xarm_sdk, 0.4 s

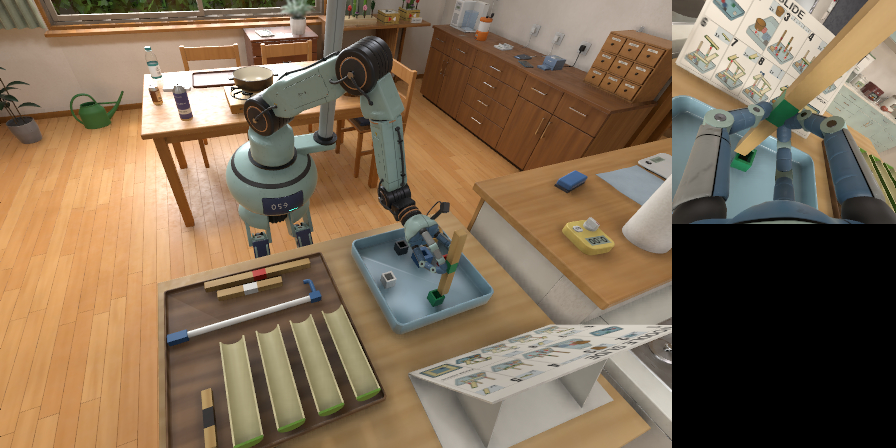R 579 273 155, 99 5 -14, 6 -100 3, 12, tips 0 -24 146, 3 7 141, -9 5 144. Base. Camera 938 -187 773, -65 29 -70, 37 93 5
arm.set_servo_cartesian([578.9, 273.1, 154.6, 167.0, -81.6, 16.1])
arm.set_gripper_position(71)
arm.move_thumb(0.0, -23.6, 146.2)
arm.move_index(2.6, 7.0, 140.9)
arm.move_middle(-9.3, 5.4, 144.1)
base.move(0.0, 0.0, 0.0)

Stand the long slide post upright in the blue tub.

arm.set_servo_cartesian([578.7, 273.6, 145.5, 137.7, -76.9, 45.8])
arm.set_gripper_position(0)
arm.move_thumb(1.0, 0.9, 133.4)
arm.move_index(-2.3, -11.3, 131.3)
arm.move_middle(-5.5, -8.8, 138.5)
base.move(-0.1, 0.1, 0.0)
